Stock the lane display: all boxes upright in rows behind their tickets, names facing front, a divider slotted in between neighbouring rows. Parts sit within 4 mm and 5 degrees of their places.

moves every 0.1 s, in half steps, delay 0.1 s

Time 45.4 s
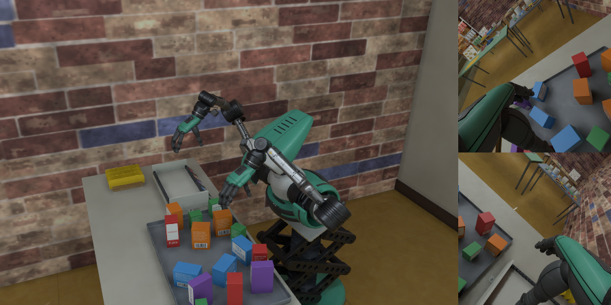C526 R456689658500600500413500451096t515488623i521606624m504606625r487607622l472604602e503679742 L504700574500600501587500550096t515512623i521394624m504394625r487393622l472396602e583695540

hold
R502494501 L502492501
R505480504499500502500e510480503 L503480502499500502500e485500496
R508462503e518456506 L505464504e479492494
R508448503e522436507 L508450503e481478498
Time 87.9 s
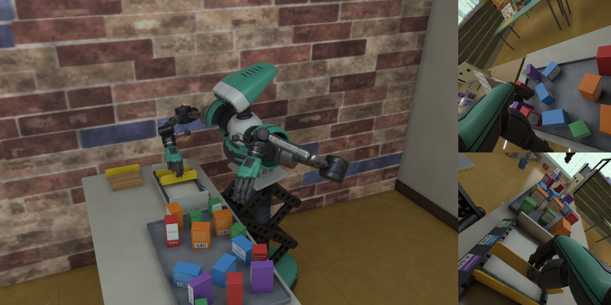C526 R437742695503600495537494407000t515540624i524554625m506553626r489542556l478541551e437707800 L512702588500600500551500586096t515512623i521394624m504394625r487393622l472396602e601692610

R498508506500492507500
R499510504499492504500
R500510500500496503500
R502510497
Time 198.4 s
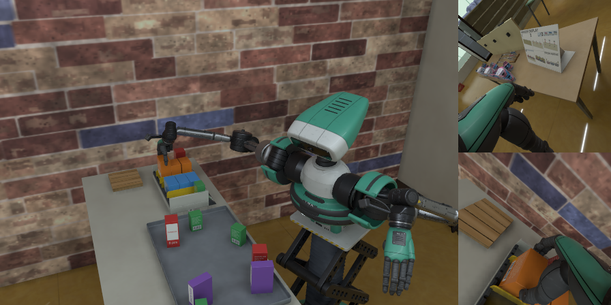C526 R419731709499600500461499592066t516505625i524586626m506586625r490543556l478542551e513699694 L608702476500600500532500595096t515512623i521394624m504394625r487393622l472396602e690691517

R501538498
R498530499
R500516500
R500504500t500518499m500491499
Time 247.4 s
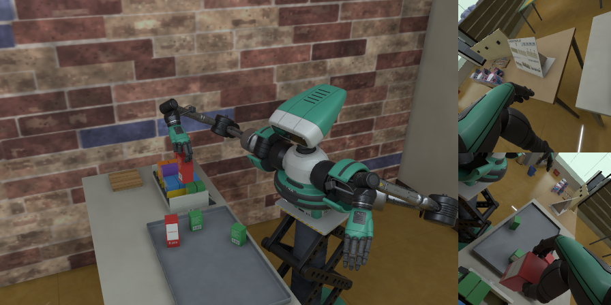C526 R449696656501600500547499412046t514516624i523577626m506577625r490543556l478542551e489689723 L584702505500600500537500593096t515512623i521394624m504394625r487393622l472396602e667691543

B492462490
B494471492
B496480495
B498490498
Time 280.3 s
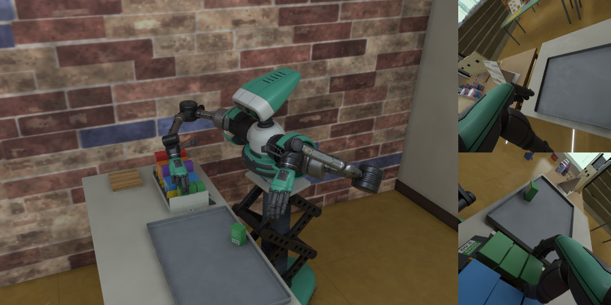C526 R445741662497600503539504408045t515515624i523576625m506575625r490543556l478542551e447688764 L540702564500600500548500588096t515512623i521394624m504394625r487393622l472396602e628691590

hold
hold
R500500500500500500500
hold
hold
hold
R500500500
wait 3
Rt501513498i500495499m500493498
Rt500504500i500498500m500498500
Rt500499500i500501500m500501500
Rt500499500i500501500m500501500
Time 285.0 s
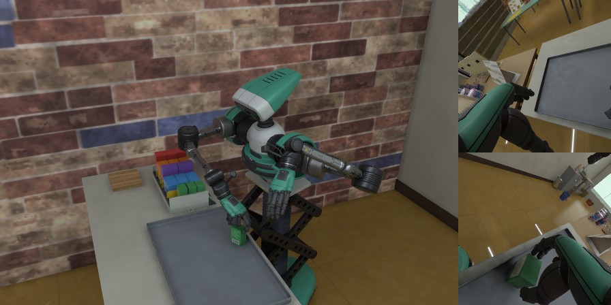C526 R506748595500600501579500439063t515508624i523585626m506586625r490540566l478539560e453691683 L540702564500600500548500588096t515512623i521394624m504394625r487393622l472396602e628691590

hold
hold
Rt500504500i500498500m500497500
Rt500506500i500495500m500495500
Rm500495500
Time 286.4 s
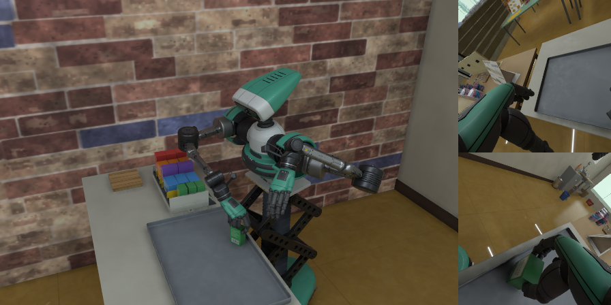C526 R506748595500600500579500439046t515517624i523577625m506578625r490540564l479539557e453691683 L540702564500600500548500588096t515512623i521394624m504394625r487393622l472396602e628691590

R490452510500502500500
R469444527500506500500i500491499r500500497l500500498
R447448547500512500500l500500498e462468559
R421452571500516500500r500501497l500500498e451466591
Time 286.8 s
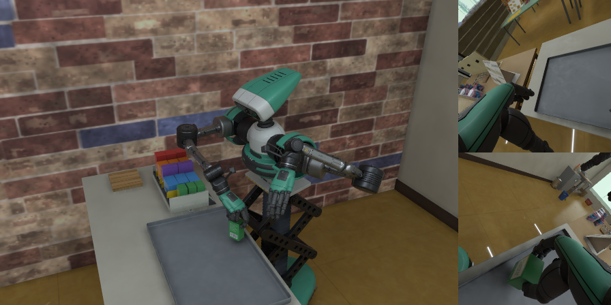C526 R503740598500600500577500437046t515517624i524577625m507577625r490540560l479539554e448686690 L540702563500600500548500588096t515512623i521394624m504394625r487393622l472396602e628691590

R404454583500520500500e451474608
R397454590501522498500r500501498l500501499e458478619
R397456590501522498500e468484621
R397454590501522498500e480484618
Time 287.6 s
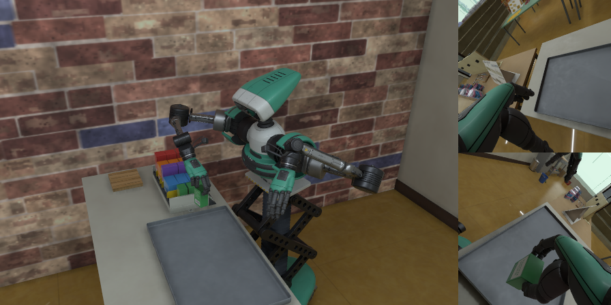C526 R466722631500600499558499418046t515517624i524577625m507577625r490542557l478541551e438680732 L540702564500600500548500588096t515512623i521394624m504394625r487393622l472396602e628692590

R400468585502520501500e518502589
R401488583501520498500e521508579
R407504580501520498500e523512573
R424512568503516500500e518512552
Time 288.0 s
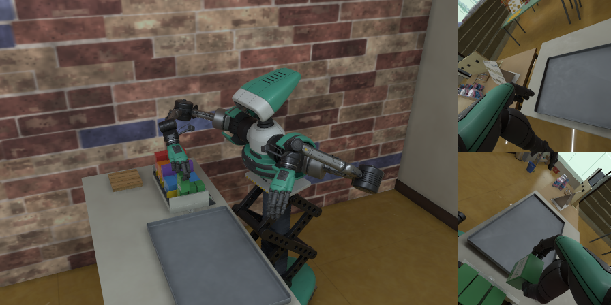C526 R446716649500600499545499411046t516517624i524577625m507577625r490543556l478541551e442681751 L540702564500600500548500588096t515512623i521394624m504394625r487393622l472396602e628692590

R445512549502510501500e515508536
R472506524502506501500
R490502507
hold
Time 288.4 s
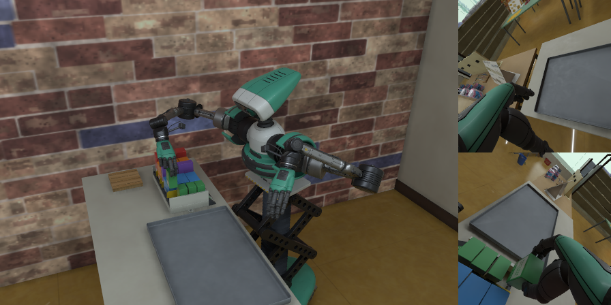C526 R434718659500600499537499407046t516517624i524577625m507577625r490543556l478541551e445683760 L540702564500600500548500588096t515512623i521394624m504394625r487393622l472396602e628691590

hold
hold
hold
R501508498501500498500
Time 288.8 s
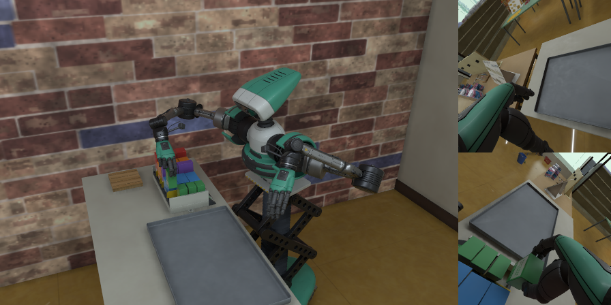C526 R433718659500600500537500407046t516517624i524577625m507577625r490543556l478541551e445683759 L540702564500600500548500588096t515512623i521394624m504394625r487393622l472396602e628691590

R500520497502500497500
R501536498502500497500
R504546501
R512556504
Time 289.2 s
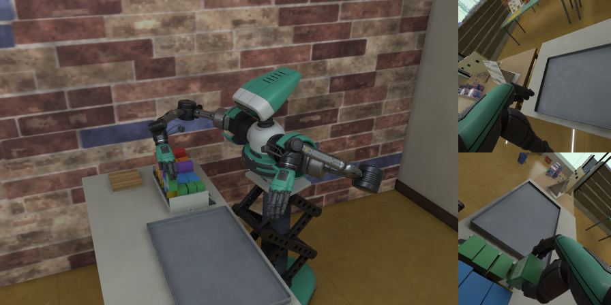C526 R434724659502600502537501407046t516517624i524577625m507577625r490543556l478541551e445684759 L540702564500600500548500588096t515512623i521394624m504394625r487393622l472396602e628691590

R515560504502500501500
R513552500506500502500
R509540494509500504500
R503530492508500503500
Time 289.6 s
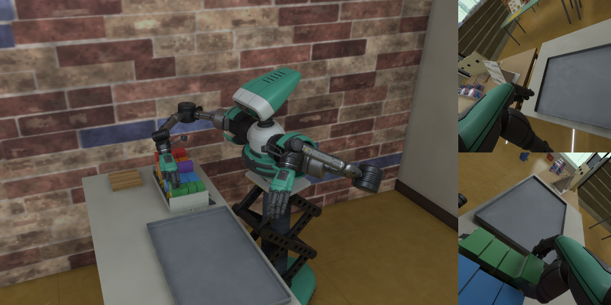C526 R436735659501600504537504407046t516517624i524577625m507577625r490543556l478541551e445688760 L540702564500600500548500588096t515512623i521394624m504394625r487393622l472396602e628691590

R502530494506500502500
R498528496e496500492
R497526498502500501500
R496514499
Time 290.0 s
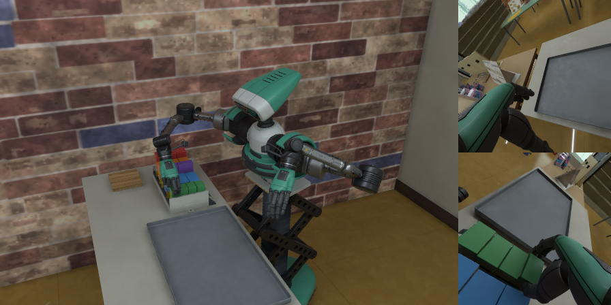C526 R436742658500600508537508407046t516517624i524577625m507577625r490543556l478541551e443689757 L540702564500600500548500588096t515512623i521394624m504394625r487393622l472396602e628691590

R500506500
hold
hold
R500500500
hold
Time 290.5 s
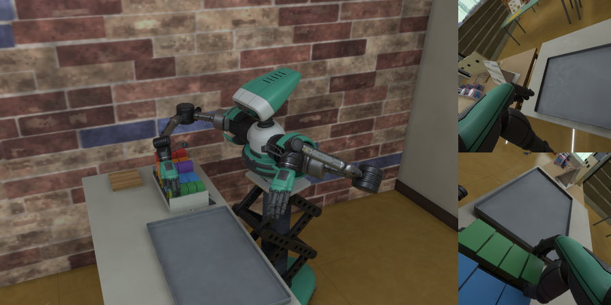C526 R436742658499600508537508407045t516516624i524577625m507577625r490543556l478541551e443689757 L540702564500600500548500588096t515512623i521394624m504394625r487393622l472396602e628691590

hold
hold
R500500500
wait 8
Rt500510499i499495500m500496500
Rt500501500i500499500m500499500
Rt500499500i500501500m500501500
R500500500t500499500i500502500m500501500
Rt500499500m500501500
hold
R500496500
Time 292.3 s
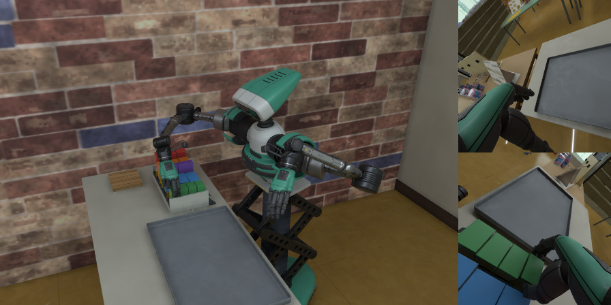C526 R436742658499600508537508407050t516514624i524579626m507579625r490543556l478541551e443689756 L540702564500600500548500588096t515512623i521394624m504394625r487393622l472396602e628691590

R499486502
R499470502
R499452502
R500428500
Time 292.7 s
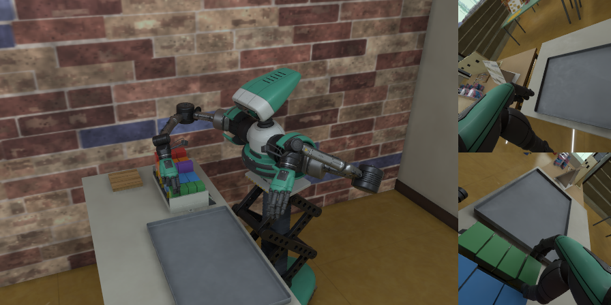C526 R436736658499600508537508407051t516513624i524579626m507579625r490543556l478541551e443687757 L540702564500600500548500588096t515512623i521394624m504394625r487393622l472396602e628691590

R500400500r500499502l500500503
R500378497m500501500r500498506l500499503e500458490
R498374499r500499504l501498506e499456484
R501386498t499501500e499460482
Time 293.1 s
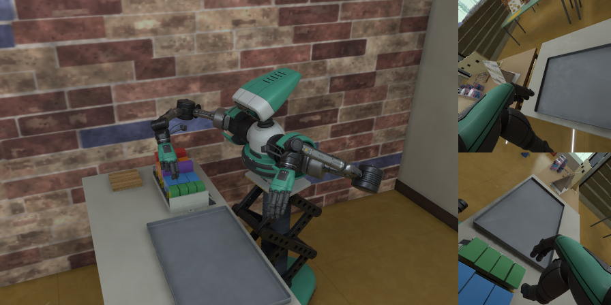C526 R436714658499600508537507407051t516513624i524579626m507579625r490541561l478540555e444680755 L540702564500600500548500588096t515512623i521394624m504394625r487393622l472396602e628691590

R500414500r500500502l500500503e498472483
R500444500l500500502e501478488
R499476502r500500502e499492494
Rr500500502e500498497
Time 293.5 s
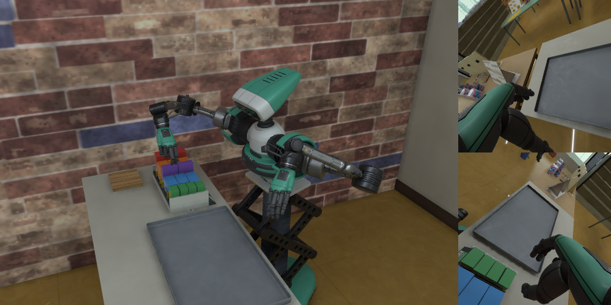C526 R436701658499600508537507407050t515514624i524579626m507580625r490541563l478540558e443676753 L540702564500600500548500588096t515512623i521394624m504394625r487393622l472396602e628691590

Rr500500502l501500501
Rr500500502
hold
Rr500499501
R501500498r500499501
hold
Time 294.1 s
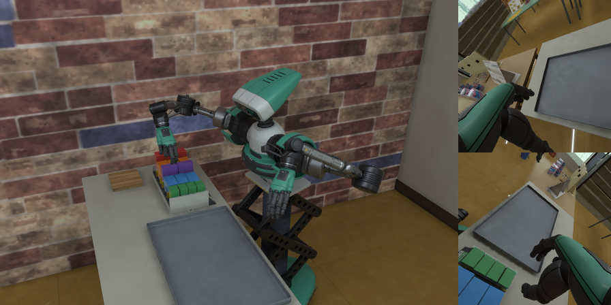C526 R436701658499600508537508407050t515514624i524579626m507580625r490540566l479539559e443676752 L540702564500600500548500588096t515512623i521394624m504394625r487393622l472396602e628691590

hold
hold
hold
hold
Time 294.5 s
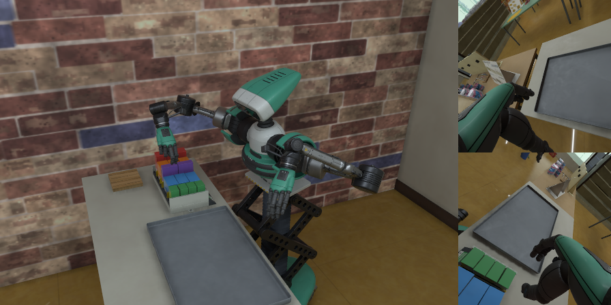C526 R436701658499600508537508407050t515514624i524579626m507580625r490540566l479539559e443676752 L540702564500600500548500588096t515512623i521394624m504394625r487393622l472396602e628691590

hold
hold
hold
hold
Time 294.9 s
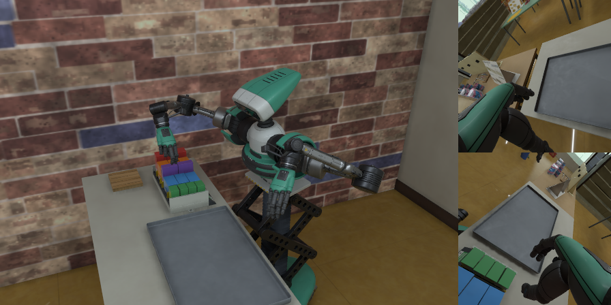C526 R436701658499600508537508407050t515514624i524579626m507580625r490540566l479539559e443676752 L540702564500600500548500588096t515512623i521394624m504394625r487393622l472396602e628691590

done
